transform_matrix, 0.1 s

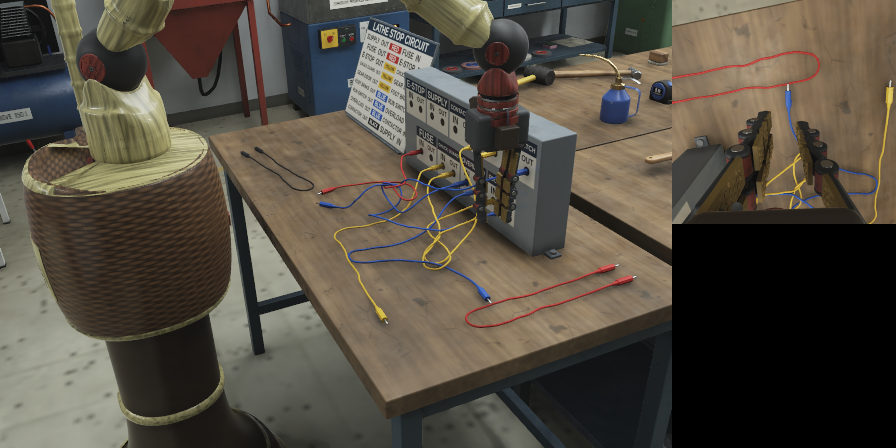R 571 -482 182, 0 0 -100, -99 15 0, 26. Base. Camera -33 -1325 716, 31 82 -47, 92 -38 -7
matrix: -0.151 -0.989 0.005 0.571 -0.989 0.151 0.003 -0.482 -0.003 -0.004 -1.000 0.182; gripper: 0.026
base: 0.000 0.000 0.000

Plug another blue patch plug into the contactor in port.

matrix: -0.151 -0.989 0.005 0.571 -0.989 0.151 0.003 -0.480 -0.004 -0.004 -1.000 0.170
